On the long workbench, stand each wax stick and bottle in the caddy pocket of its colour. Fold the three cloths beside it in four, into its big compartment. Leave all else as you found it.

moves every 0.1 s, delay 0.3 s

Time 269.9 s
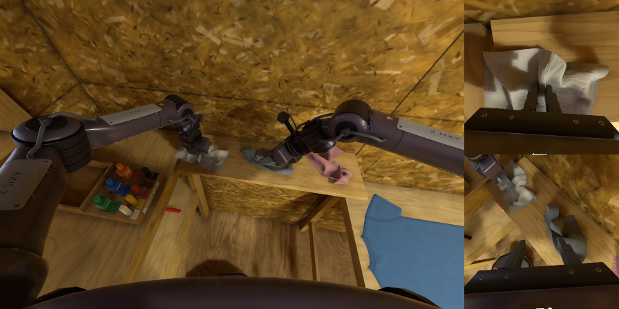C552 R532626349462585536572503569060e618557279 L467657375507598519594500467014e420563306 E500552

L499492499501500500494
L498488498
L498483498500501500500
L498480498
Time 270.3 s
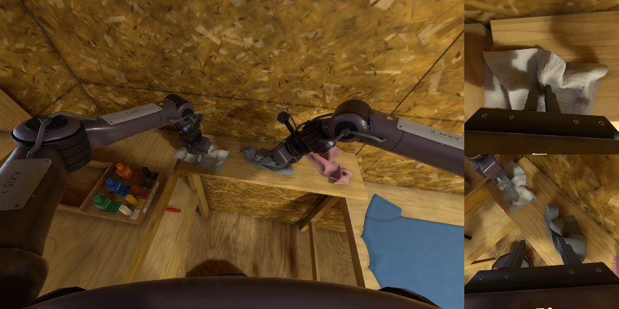C552 R532626349462585536572503569060e618557279 L467657375507598519594500467012e420562306 E500552

L498476499501501500500
L497473498502502500500
L496468498502503500500
L495466498502503500500
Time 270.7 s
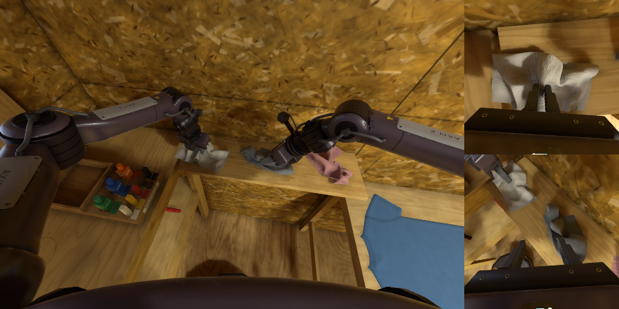C552 R532626349462585537572503569060e618557279 L467650375507598520594500466011e418559306 E500552

L495464498502503500500
L495465498502504500500e494482497
L495468498502504500500
L495472498502503500500
